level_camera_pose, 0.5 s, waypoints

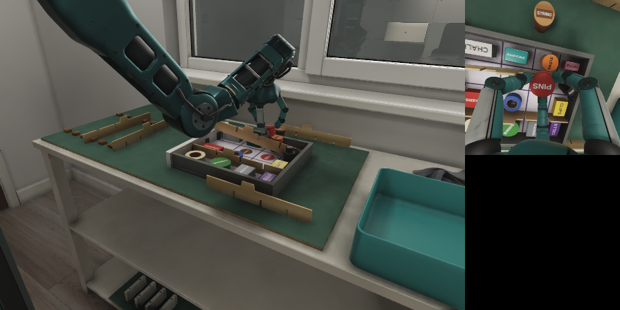R 108 300 821, 21 96 21, 65 2 -76, 38, tips 0 -28 152, 24 14 152, -24 14 152. Base. Camera 407, 0 43 90, 100 -1 0
R527575455521596521565502424038t500500500i500500500m500500500 B500500500

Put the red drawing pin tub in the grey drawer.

R527578449511598517548510413024t500505498i495498499m505497498
